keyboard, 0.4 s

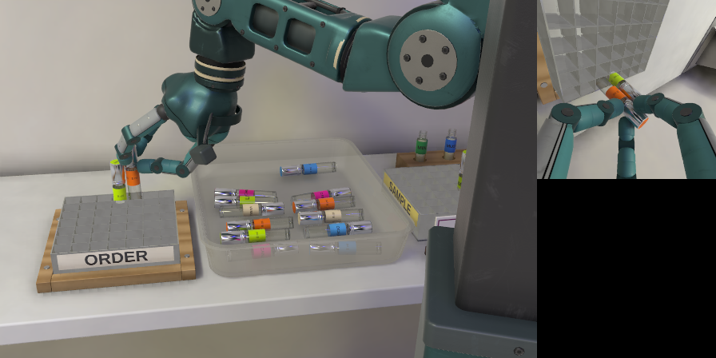R -164 330 758, -72 67 18, -64 -74 20, 14, tips 0 -12 150, 15 9 152, -14 8 152. Base. Camera 427, 0 43 90, 100 -1 0

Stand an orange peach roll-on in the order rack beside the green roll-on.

> a1 f20 x14 thumb 0 -3 1 index 3 2 1 middle -3 2 1
